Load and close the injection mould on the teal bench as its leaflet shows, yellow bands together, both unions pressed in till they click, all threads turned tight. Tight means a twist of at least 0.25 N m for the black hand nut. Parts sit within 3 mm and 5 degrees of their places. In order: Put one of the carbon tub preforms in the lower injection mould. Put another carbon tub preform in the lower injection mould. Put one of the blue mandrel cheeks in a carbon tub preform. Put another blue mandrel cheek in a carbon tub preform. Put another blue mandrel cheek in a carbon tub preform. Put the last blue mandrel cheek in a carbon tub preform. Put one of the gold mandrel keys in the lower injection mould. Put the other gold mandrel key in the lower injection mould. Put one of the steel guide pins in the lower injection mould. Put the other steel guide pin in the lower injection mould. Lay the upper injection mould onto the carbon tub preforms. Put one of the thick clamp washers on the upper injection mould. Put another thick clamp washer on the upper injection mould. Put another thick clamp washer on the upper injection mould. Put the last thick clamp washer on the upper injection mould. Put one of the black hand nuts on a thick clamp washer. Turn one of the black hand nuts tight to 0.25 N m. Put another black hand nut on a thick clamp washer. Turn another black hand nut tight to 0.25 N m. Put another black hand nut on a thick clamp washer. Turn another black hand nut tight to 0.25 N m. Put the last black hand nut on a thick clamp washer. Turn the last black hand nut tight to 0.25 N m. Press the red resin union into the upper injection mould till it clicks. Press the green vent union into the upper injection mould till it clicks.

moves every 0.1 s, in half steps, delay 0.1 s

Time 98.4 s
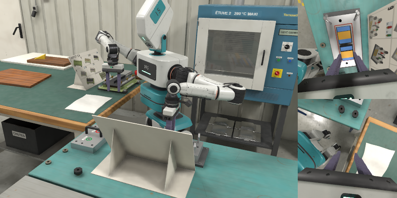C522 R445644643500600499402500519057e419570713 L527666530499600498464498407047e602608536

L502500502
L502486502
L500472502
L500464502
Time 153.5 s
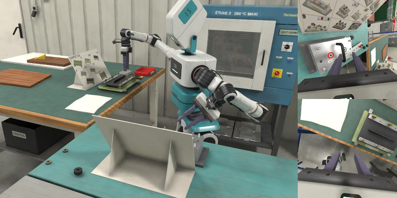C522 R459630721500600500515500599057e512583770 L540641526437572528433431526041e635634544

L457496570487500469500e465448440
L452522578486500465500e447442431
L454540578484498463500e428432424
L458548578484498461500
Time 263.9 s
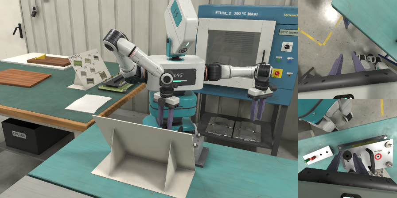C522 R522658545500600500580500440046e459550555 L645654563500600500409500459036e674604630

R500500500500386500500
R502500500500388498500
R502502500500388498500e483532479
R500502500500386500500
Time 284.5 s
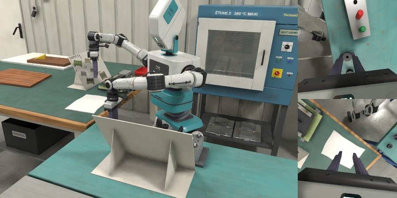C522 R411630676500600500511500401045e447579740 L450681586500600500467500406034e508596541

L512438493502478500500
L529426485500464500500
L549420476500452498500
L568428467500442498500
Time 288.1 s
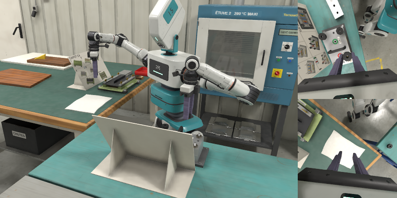C522 R410630676500600500511500401045e447579740 L550639535500600501547500588034e617606531

L557560473498456498500e572470588
L531562483498468498500e547462564
L512548493498480500500e526466541
L502528498e511476521
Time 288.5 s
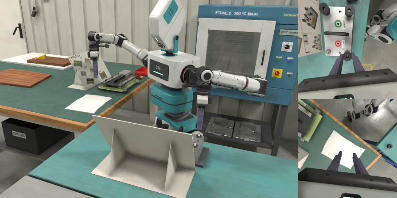C522 R411630676500600500511500401045e447579740 L562650529500600501516499599034e632601548

L500510500500498500500e502492504
hold
hold
L500504500
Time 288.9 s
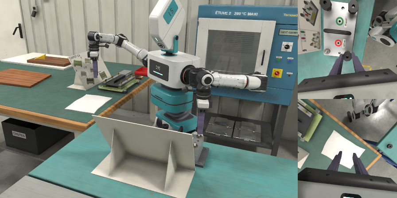C522 R411630676500600500511500401045e447579740 L563654528500600500512500599034e633598551

L500506500
L500514500
L500518502
L500514500
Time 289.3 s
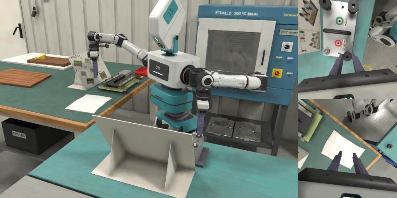C522 R411630676500600500511500401045e447579740 L563656528500600500512500599034e634598551

hold
hold
L500502500500548500500
L500502500500594500500e500510498
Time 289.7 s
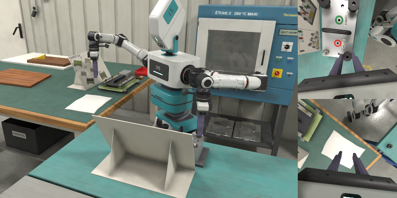C522 R411630676500600500511500401045e447579740 L563657528500600500512500599034e634598551

L500502500500612500500
L498502500500614500500e500514496
L498502500500616500500
L500502500500616500500
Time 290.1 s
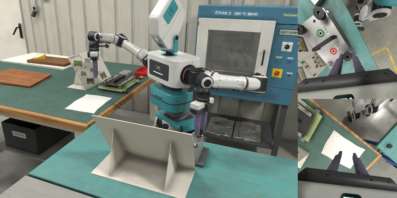C522 R411630676500600500511500401045e447579740 L563657528501600500578500563034e634600551

L500502500500614500500e498510498
L500502500500614500500
L500502500500614500500e500514498
L500502500500614500500
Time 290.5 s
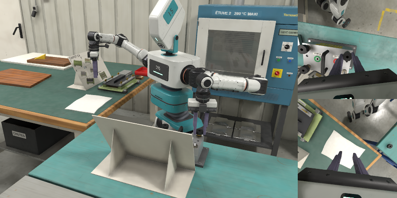C522 R411630676500600500511500401045e447579740 L563657528500600500598500482034e633602550

L500502500500616500500
L500502500500614500500e500510498
L500502500500614500500
L500502500500614500500
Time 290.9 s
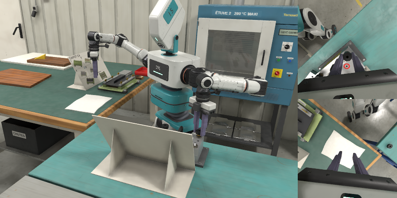C522 R411630676500600500511500401045e447579740 L563657528500600500550500413034e633604550

L500502500500614500500e500512502
L500502500500614500500e502504500
L500502500500614500500
L500502500500614500500
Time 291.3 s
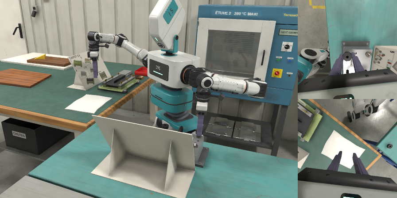C522 R411630676500600500511500401045e447579740 L563657529500600500467500406034e633605550

L500502500500614500500
L500502500500614500500
L500502500500614500500
L500502500500614500500
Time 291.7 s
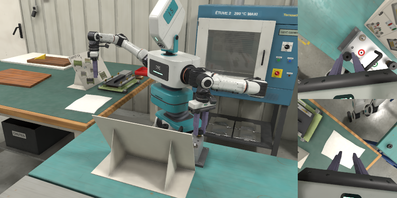C522 R411630676500600500511500401045e447579740 L563657529500600500407500464034e633605550

L500502500500612500500
L500502500500612500500
L500502500500614502500
L500502500500606502500
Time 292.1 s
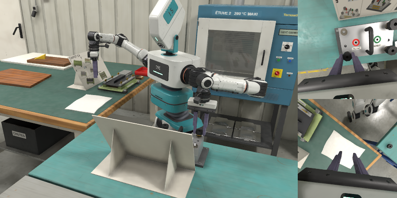C522 R411630676500600500511500401045e447579740 L563657529500600500411500546034e633605550

L500502500500566500500
L500500500500524500500
hold
hold
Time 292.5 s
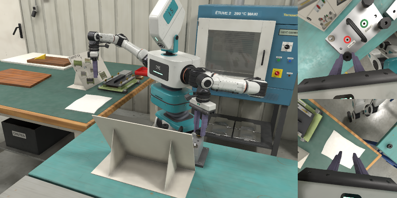C522 R411630676500600500511500401045e447579740 L563657529500600500445500584034e633605550

L500502500500500500512
hold
hold
hold
L500500500500492500500
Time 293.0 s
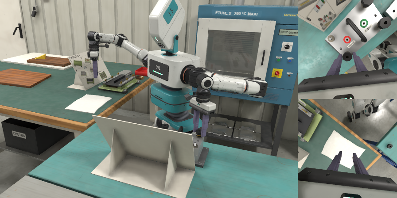C522 R411630676500600500511500401045e447579740 L563657529500600500446500584046e633605550

L500498500500452500500
L500500500500410500500e502498502
L500500500500392500500
L498500500500390500500
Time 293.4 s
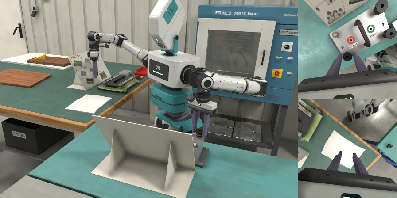C522 R411630676500600500511500401045e447579740 L563657529500600500420500560046e633604550

L498500500500388500500e504492502
L500500500500388500500
L500500500500388500500
L500500500500388500500e502494502
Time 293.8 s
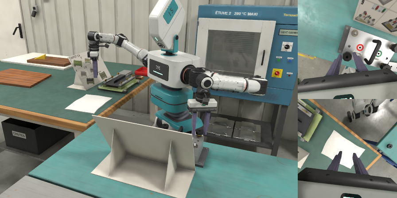C522 R411630676500600500511500401045e447579740 L563657529500600500402500481046e633602550

L500500500500388502500
L500500500500388502500
L500500500500388500500e498492500
L500500500500388500500
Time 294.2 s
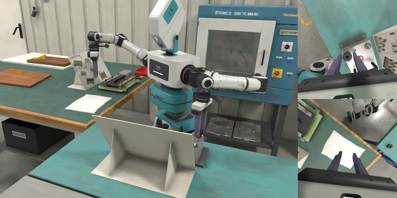C522 R411630676500600500511500401045e447579740 L563657529500600500450500414046e634600551

L500500498500388500500
L500500500500388500500e502492502
L500500500500388500500
L500500500500388500500
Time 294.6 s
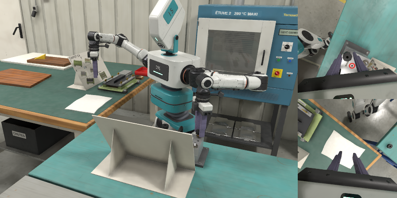C522 R411630676500600500511500401045e447579740 L563657528500600500531500405046e634598551

L500500500500388500500e504492504
L500500500500388502500
L500500500500388500500
L500500500500390500500e500490502
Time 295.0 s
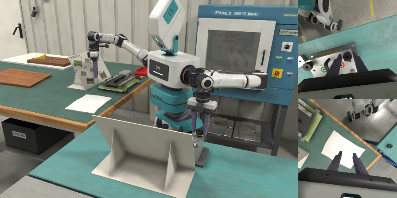C522 R411630676500600500511500401045e447579740 L563657528500600500592500461046e634596552

L498500500500390500500
L500500500500388500500
L500500500500388500500e500490502
L500500500500388500500
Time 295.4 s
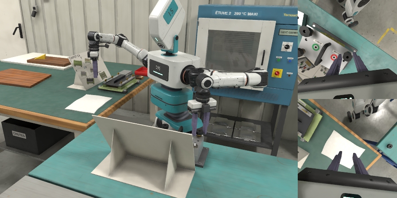C522 R411630676500600500511500401045e447579740 L563657528500600500591500542046e634592553

L500502500500388500500
L500500500500396500500e498488502
L500500500500436500500
L500500500500476500500
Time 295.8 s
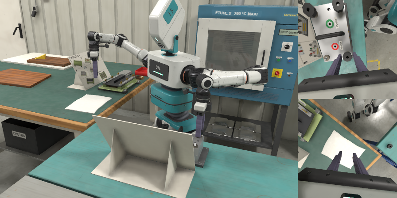C522 R411630676500600500511500401045e447579740 L563658528500600500531500595046e634590553

hold
hold
L500500500500502500476
hold
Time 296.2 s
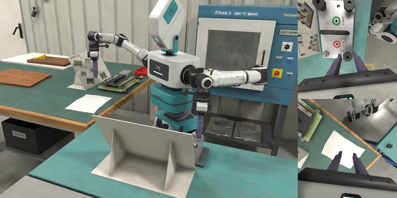C522 R411630676500600500511500401045e447579740 L563658528500600500520500598046e634590553

hold
hold
hold
L500500500
L500500500500508500500
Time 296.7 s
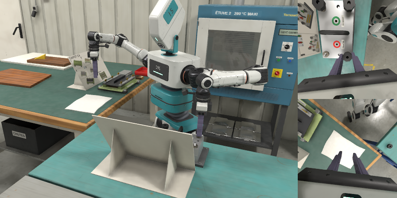C522 R411630676500600500511500401045e447579740 L563658528500600500521500598035e634590553

L500500500500546500500
L500500500500588500500e502514498
L500500500500608500500
L500500500500612500500
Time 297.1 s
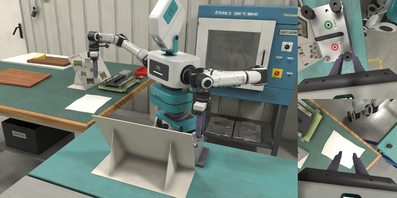C522 R411630676500600500511500401045e447579740 L563658529500600500552500585034e634591553

L500500500500612500500e500516496
L500500500500612500500
L500500500500612500500
L500500500500612500500e498514496
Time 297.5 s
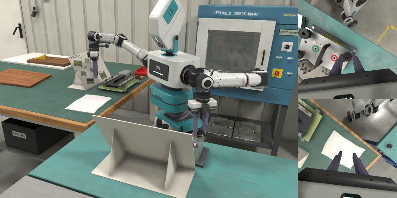C522 R411630676500600500511500401045e447579740 L563658529500600500598500517034e634594553

L500500500500612500500
L500500500500612500500
L500500500500612500500e498512496
L500500500500612500500
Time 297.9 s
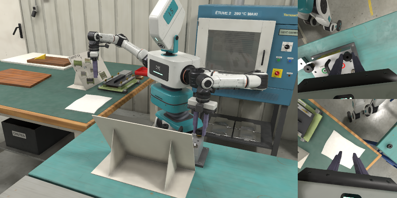C522 R411630676500600500511500401045e447579740 L563658529500600500578500438034e634596552

L500500500500612500500
L500500500500610500500e498510496
L500500500500610500500
L498500500498612500500e498512496
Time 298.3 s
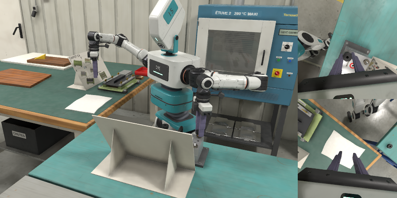C522 R411630676500600500511500401045e447579740 L563658528500600500506500400034e634599551

L498500500498612500500
L500500500500612500500e500510498
L500500500500612500500
L500500500500612500500e500510498
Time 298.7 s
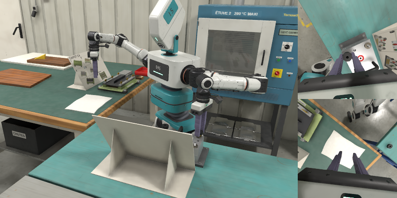C522 R411630676500600500511500401045e447579740 L563658528500600500430500429034e634601551

L500500500500612500500
L500500500500612502500e500512500
L500500500500612502500
L500500500500612500500
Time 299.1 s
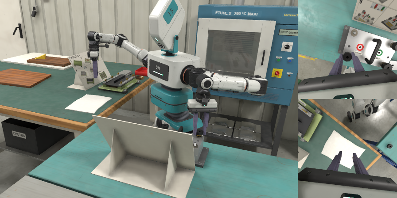C522 R411630676500600500511500401045e447579740 L563658528500600500400500505034e633603550

L500500500500612500500e502510498
L500500500500604502500
L500500500500564500500
L500500500500522500500
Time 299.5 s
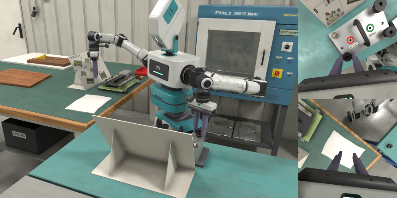C522 R410630676500600500511500401045e447579740 L563658528500600500436500577034e633604550

L500500500500504502500
hold
hold
L500500500500500500512
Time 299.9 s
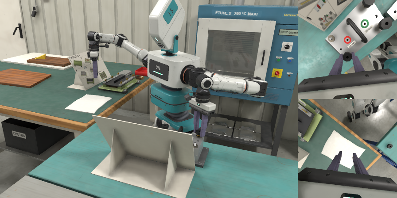C522 R411630676500600500511500401045e447579740 L563658528500600500444500583034e633604550

hold
hold
hold
L500500500500492502500
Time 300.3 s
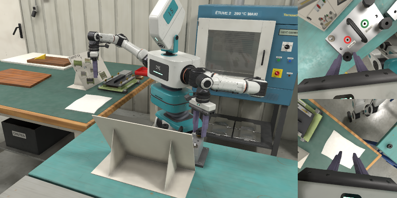C522 R411630676500600500511500401045e447579740 L563658528500600500444500583046e633604550

L500500500500452500500e504502502
L500500500500412500500
L498500500500392500500
L500500502500388500500e502492502
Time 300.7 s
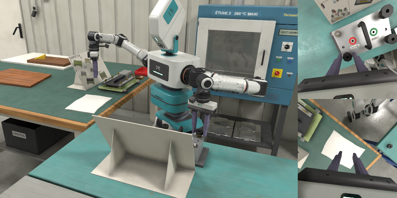C522 R411630676500600500511500401045e447579740 L563658528500600500414500551046e633604550

L500500502500388500500
L500500500502388500500e504496502
L500500500502388502500
L500500500500388500500
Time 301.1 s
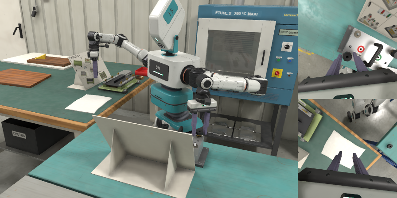C522 R411630676500600500511500401045e447579740 L563658529500600500405500469046e633602550

L500500500500388500500e502494502
L500500500500388500500
L500500500500388500500
L500500500500388500500e500490502
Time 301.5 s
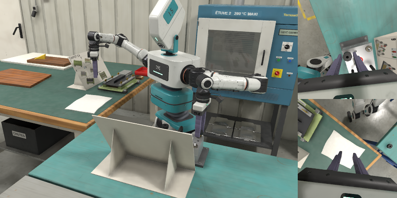C522 R411630676500600500511500401045e447579740 L563658529500600500461500408046e634600551

L500500500500388500500
L500500498500388500500e502494502
L500500500500388500500
L500500500500390500500
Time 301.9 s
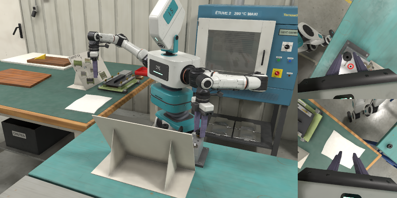C522 R411630676500600500511500401045e447579740 L563658528500600500543500410046e634598551

L500500500500390500500e502490504
L500500500500388500500
L500500500500388500500e502490504
L500500500500388500500
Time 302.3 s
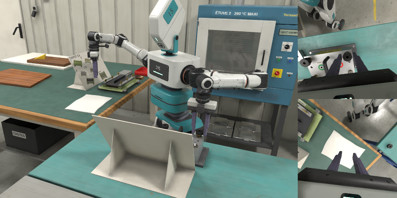C522 R411630676500600500511500401045e447579740 L563658528500600500596500472046e634595552

L500500500500388500500e500494502
L500500500500388500500
L500500500500388500500
L500500500500388500500e500486504
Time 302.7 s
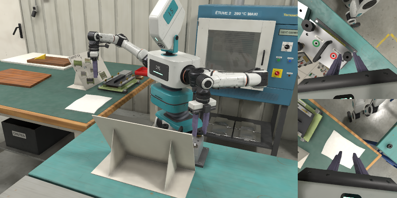C522 R411630676500600500511500401045e447579740 L563658528500600500585500553046e634593553

L500500500500388500500
L500500500500396500500
L500500500500436500500e498494500
L500500500500478500500
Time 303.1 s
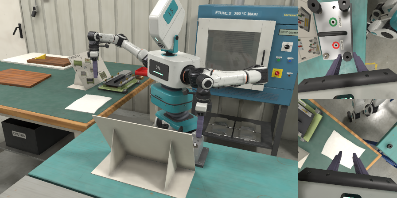C522 R411630676500600500511500401045e447579740 L563658528500600500523500597046e634590554

L500500500
hold
L500500500500500500476
hold
L500500500
hold
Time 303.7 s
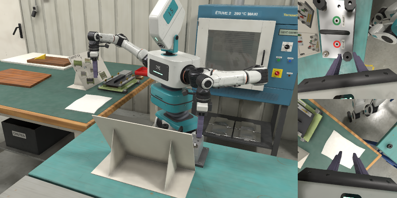C522 R411630676500600500511500401045e447579740 L563658528500600500519500598045e634590554

hold
hold
L500500500500508500500
L500500500500546500500
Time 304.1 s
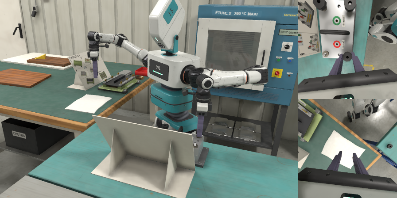C522 R411630676500600500511500401045e447579740 L563658528500600500520500598034e634590554

L500500500500588500500e500516496
L500500500500608500500
L500500500500612500500
L500500500500612500500
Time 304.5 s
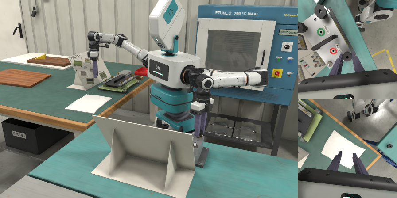C522 R411630676500600500511500401045e447579740 L563658529500600500575500566034e634592553

L500500500500612500500e502518496
L500500500498612500500
L500500500498612500500
L500500500500612500500e498510496
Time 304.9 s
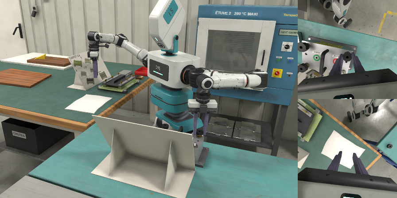C522 R411630676500600500511500401045e447579740 L563658529500600500599500488034e634595552

L500500500500612500500
L500500500498612500500
L500500500498612500500e500514498
L500500500500612500500
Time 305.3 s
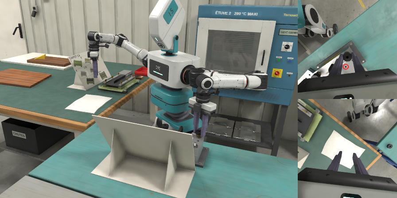C522 R411630676500600500511500401045e447579740 L563658529500600500557500418034e634596552

L500500500500612500500
L500500500500612502500e500512500
L500500500500612502500
L500500500500612502500
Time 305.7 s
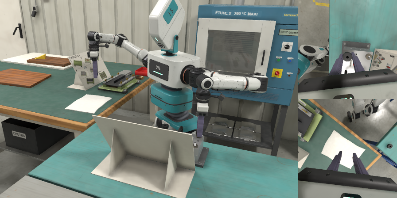C522 R410630676500600500511500401045e447579740 L563658528500600500476500403034e634599551

L500500500500612500500e500510498
L500500500500612500500
L500500500500612502500e498510500
L500500500500612502500
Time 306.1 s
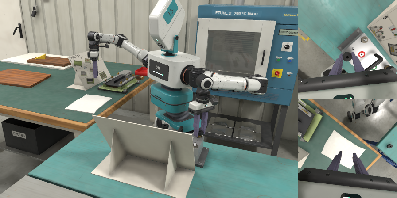C522 R411630676500600500511500401045e447579740 L563658528500600500411500454034e634601551

L500500500500612500500e500510498
L500500500500610500500
L500500500500610500500e500512498
L500500500500612500500
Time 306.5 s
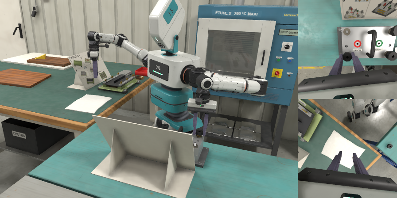C522 R411630676500600500511500401045e447579740 L563658528500600500406500535034e633603550

L500500500500604500500
L500500500500566500500
hold
hold
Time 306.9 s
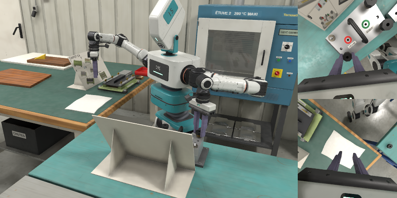C522 R411630676500600500511500401045e447579740 L563658528500600500443500582034e633604550

L500500500500500500500
hold
L500500500500500500512
hold
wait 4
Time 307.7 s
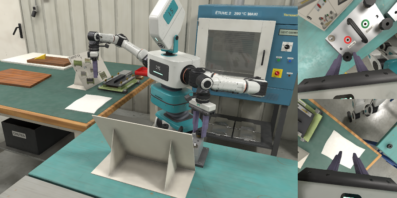C522 R411630676500600500511500401045e447579740 L563658528500600500443500582046e633604550

L500500500500492500500
L500500500500454500500e500504498
L500500500500412500500
L500500500500392500500
